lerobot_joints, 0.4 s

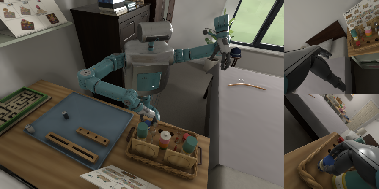R joints 111 45 -98 102 100 -49 -12, 550 -115 94, 1 0 -100, 41 91 0, 36, tips 15 21 124, 22 72 125, 4 73 125. L joints 144 65 -71 110 98 -109 46, 431 320 394, 0 0 -100, -100 0 0, 96, tips 15 12 123, 21 -106 124, 4 -106 125. Torso joints 172. Base. Camera 1047 -295 778, -73 20 -66, 23 97 4
{"right_j1.pos": 110.8, "right_j2.pos": 44.9, "right_j3.pos": -97.7, "right_j4.pos": 102.3, "right_j5.pos": 100.1, "right_j6.pos": -49.1, "right_j7.pos": -11.8, "right_grip.pos": 38, "right_thumb_x.pos": 15.2, "right_thumb_y.pos": 20.8, "right_thumb_z.pos": 124.1, "right_index_x.pos": 21.9, "right_index_y.pos": 71.6, "right_index_z.pos": 125.1, "right_middle_x.pos": 3.8, "right_middle_y.pos": 72.5, "right_middle_z.pos": 124.9, "left_j1.pos": 144.1, "left_j2.pos": 65.3, "left_j3.pos": -71.1, "left_j4.pos": 109.6, "left_j5.pos": 98.3, "left_j6.pos": -109.5, "left_j7.pos": 45.9, "left_grip.pos": 100, "left_thumb_x.pos": 15.2, "left_thumb_y.pos": 12.0, "left_thumb_z.pos": 123.1, "left_index_x.pos": 21.2, "left_index_y.pos": -105.7, "left_index_z.pos": 124.2, "left_middle_x.pos": 4.1, "left_middle_y.pos": -106.2, "left_middle_z.pos": 125.3, "t1.pos": 171.8, "forward.pos": 0.0, "left.pos": 0.0, "turn_left.pos": 0.0}

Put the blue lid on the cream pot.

{"right_j1.pos": 103.2, "right_j2.pos": 53.2, "right_j3.pos": -93.6, "right_j4.pos": 106.6, "right_j5.pos": 103.1, "right_j6.pos": -38.0, "right_j7.pos": -21.0, "right_grip.pos": 23, "right_thumb_x.pos": 19.2, "right_thumb_y.pos": 59.4, "right_thumb_z.pos": 109.0, "right_index_x.pos": 20.2, "right_index_y.pos": 45.4, "right_index_z.pos": 116.0, "right_middle_x.pos": 4.5, "right_middle_y.pos": 57.6, "right_middle_z.pos": 120.0, "left_j1.pos": 144.1, "left_j2.pos": 65.3, "left_j3.pos": -71.1, "left_j4.pos": 109.5, "left_j5.pos": 98.2, "left_j6.pos": -109.4, "left_j7.pos": 45.8, "left_grip.pos": 100, "left_thumb_x.pos": 15.2, "left_thumb_y.pos": 12.0, "left_thumb_z.pos": 123.1, "left_index_x.pos": 21.2, "left_index_y.pos": -105.7, "left_index_z.pos": 124.2, "left_middle_x.pos": 4.1, "left_middle_y.pos": -106.2, "left_middle_z.pos": 125.3, "t1.pos": 171.8, "forward.pos": 0.0, "left.pos": 0.1, "turn_left.pos": 0.0}
